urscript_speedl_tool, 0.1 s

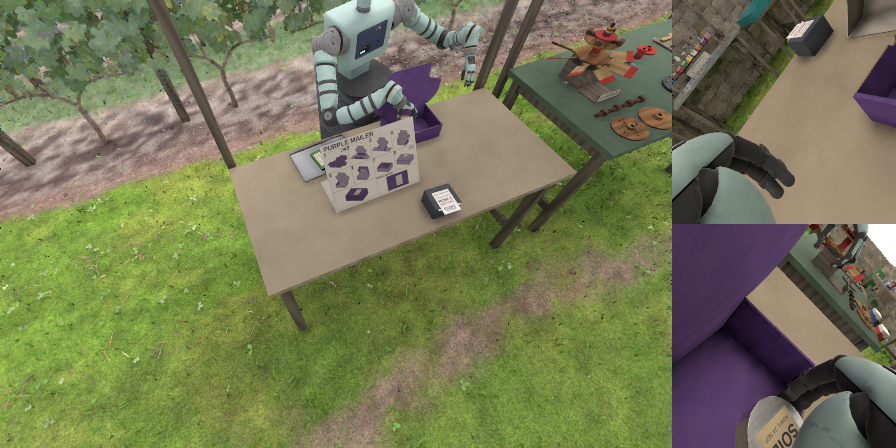R 297 1055 1238, -1 100 1, 96 1 26, 52, tips 12 6 105, 18 69 106, 3 70 105. L 596 991 1419, 0 100 0, -16 0 99, 40, tips 13 -13 104, 18 -65 105, 3 -65 105. Base. Camera 1964, -3 85 53, 100 3 0

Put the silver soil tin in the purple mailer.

speedl(in_tool([-0.003, 0.284, 0.025, 0.03, 0.04, -0.23]), a=5) # right
rq_move(139) # right
set_thumb([0.000, 0.000, 0.000]) # right
set_index([0.000, 0.000, 0.000]) # right
set_middle([0.000, 0.000, 0.000]) # right
speedl(in_tool([-0.003, 0.002, 0.001, 0.00, 0.00, 0.00]), a=5) # left
rq_move(128) # left
set_thumb([0.000, 0.000, 0.000]) # left
set_index([0.000, 0.000, 0.000]) # left
set_middle([0.000, 0.000, 0.000]) # left
set_base([0.000, 0.000, 0.00])
